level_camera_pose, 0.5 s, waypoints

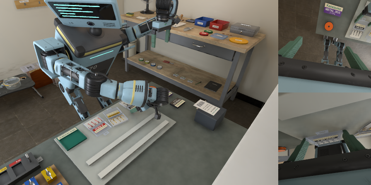R 10 663 804, -51 71 48, -69 0 -73, 87. L 128 370 1025, 0 100 0, -69 0 -72, 110. Base. Camera 687, 1 57 82, 100 -2 0
R502666451449571548431500427087 L532593506500600500431500428110 B500500500

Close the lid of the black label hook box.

R501661452467589532431501428083
